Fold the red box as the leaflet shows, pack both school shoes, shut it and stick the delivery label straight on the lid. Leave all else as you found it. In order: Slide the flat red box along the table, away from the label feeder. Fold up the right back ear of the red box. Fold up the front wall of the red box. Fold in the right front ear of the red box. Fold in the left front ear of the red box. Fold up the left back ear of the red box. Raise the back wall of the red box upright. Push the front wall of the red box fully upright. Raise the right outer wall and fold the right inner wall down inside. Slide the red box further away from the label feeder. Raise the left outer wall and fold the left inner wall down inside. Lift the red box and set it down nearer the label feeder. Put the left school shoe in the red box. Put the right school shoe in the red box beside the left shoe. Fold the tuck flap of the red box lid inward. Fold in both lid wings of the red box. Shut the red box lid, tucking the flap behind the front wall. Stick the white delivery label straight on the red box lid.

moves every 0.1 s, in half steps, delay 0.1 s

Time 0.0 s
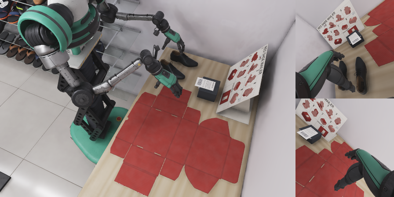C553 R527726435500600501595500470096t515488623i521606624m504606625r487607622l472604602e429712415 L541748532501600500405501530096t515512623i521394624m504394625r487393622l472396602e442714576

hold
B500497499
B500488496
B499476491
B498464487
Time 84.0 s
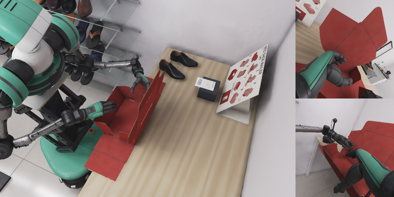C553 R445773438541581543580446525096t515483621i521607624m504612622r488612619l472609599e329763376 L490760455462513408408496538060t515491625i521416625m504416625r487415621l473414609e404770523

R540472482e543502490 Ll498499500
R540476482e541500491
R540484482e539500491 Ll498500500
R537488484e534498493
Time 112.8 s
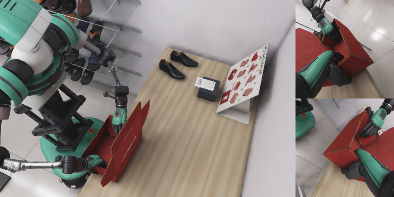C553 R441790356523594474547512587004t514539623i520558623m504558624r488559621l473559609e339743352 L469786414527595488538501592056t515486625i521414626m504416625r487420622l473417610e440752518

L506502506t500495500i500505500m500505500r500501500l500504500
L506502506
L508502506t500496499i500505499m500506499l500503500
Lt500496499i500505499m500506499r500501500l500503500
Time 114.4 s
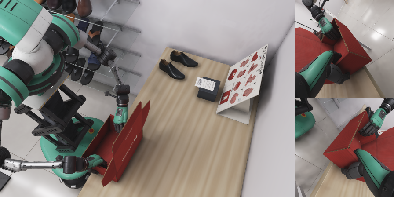C553 R441790356523594474547512587004t514540623i521559623m504559625r487559621l473559609e339743352 L470786416528595488538500592027t516471623i521429625m504430625r487424622l472430610e440752520

R496534499t506533482m500490496 L501498502t501487497i500506499m500506499r500502500l500503500
L503500501t501487496i500508498m500508498r500503499
Lt501487496m501509498
L505500503t501485495i500510498m501510497r500502500l500502500
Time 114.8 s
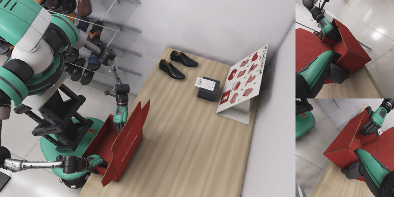C553 R441790356523594474547513587004t513540623i520559623m504559624r487559621l473558609e339743352 L470785417528595488538501592024t515468623i521430625m504430626r488428621l473433610e440752520

L505500503t501484495r500502500
L506500506t502483495i500511498m500510497
R495534497497502503500 L508500510502500499500t502483494r500502500
L510502511t501483494i499513497m500512496r500502500
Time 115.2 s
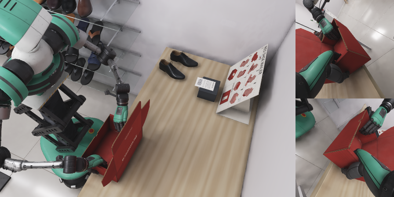C553 R441790356523594474547513587004t513541623i520559623m504559624r487559621l473558609e339743352 L470785417528595487539501592022t516466623i521429625m504430626r488430621l473434610e440752521

L512502511t501483493i499515496r500502500l500502499
L512502511t501482493i499516496m500514495r500503500
L512500511
Lt501481492i500517495m501515495r500504499
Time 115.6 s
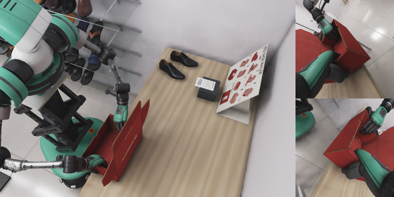C553 R441790356523594474547513587004t513541623i520559623m504559624r487560621l472558609e339743352 L470785418528595487540501592021t516465623i521429625m503429626r487430622l472435609e440752522

Lt501480492i500518495
Lt501479491
Li499519494m500516494
Lt501478490
